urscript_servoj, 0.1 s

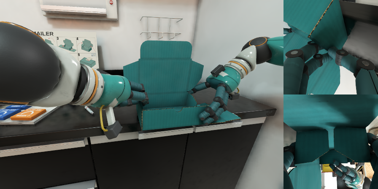R joints 57 58 -41 81 115 -75 -163, 507 -179 28, -7 73 -68, -100 -9 0, 111, tips 0 -63 145, 12 65 147, -12 65 147. L joints 76 51 -81 126 7 -58 25, 487 -8 59, 72 -50 -48, 27 84 -47, 0, tips 0 4 142, 12 -12 148, -12 -2 143. Torso joints 470. Base. Head -3 20. Camera 201 -5 182, 94 -5 -34, -6 -100 0
servoj([0.9895, 1.0104, -0.7082, 1.4085, 2.0096, -1.3065, -2.8501]) # right
rq_move(30) # right
set_thumb([0.000, -0.063, 0.145]) # right
set_index([0.012, 0.065, 0.147]) # right
set_middle([-0.012, 0.065, 0.147]) # right
servoj([1.3337, 0.8824, -1.4198, 2.2074, 0.1262, -1.0171, 0.4432]) # left
rq_move(255) # left
set_thumb([0.000, 0.004, 0.142]) # left
set_index([0.012, -0.012, 0.148]) # left
set_middle([-0.012, -0.002, 0.143]) # left
set_torso([0.470])
set_base([0.000, 0.000, 0.0000])
set_head([-0.0581, 0.3511])

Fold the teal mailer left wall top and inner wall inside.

servoj([0.9912, 1.0094, -0.7087, 1.4069, 2.0093, -1.3081, -2.8511]) # right
rq_move(31) # right
set_thumb([0.000, -0.063, 0.146]) # right
set_middle([-0.012, 0.064, 0.147]) # right
servoj([1.3338, 0.8846, -1.4209, 2.2070, 0.1268, -1.0083, 0.4398]) # left
set_thumb([0.000, -0.005, 0.138]) # left
set_index([0.012, 0.006, 0.139]) # left
set_middle([-0.012, 0.004, 0.140]) # left
